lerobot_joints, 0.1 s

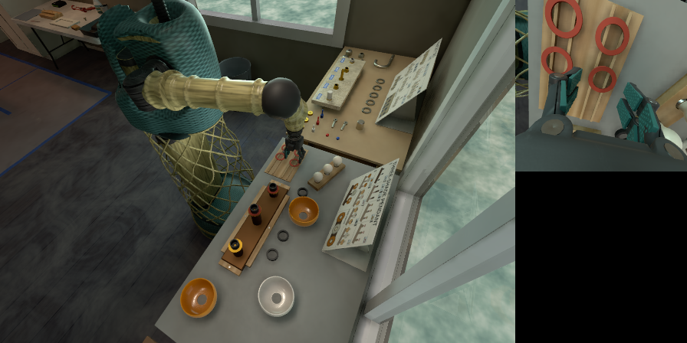R joints 100 0 39 109 -98 -39 22, 529 100 72, 1 0 -100, 100 -6 1, 70. Torso joints 830. Base. Camera 828 -752 1144, -33 51 -80, 90 43 -10
{"j1.pos": 99.9, "j2.pos": -0.4, "j3.pos": 39.4, "j4.pos": 108.9, "j5.pos": -98.3, "j6.pos": -39.1, "j7.pos": 22.1, "grip.pos": 63, "t1.pos": 830.4, "forward.pos": 0.0, "left.pos": 0.0, "turn_left.pos": 0.0}

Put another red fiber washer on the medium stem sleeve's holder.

{"j1.pos": 99.3, "j2.pos": -0.6, "j3.pos": 39.1, "j4.pos": 108.3, "j5.pos": -98.6, "j6.pos": -38.9, "j7.pos": 22.2, "grip.pos": 63, "t1.pos": 830.1, "forward.pos": 0.0, "left.pos": 0.0, "turn_left.pos": 0.0}
